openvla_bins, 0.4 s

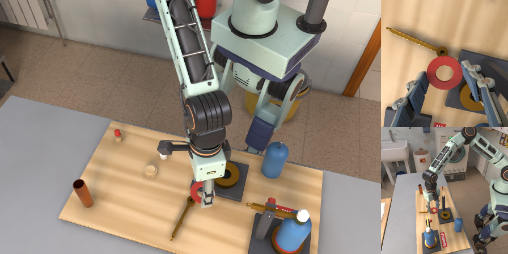R 29 146 828, -1 61 79, -23 -77 60, 58. Camera 1687, 0 -61 -79

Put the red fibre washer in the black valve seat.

170 106 142 128 128 128 93
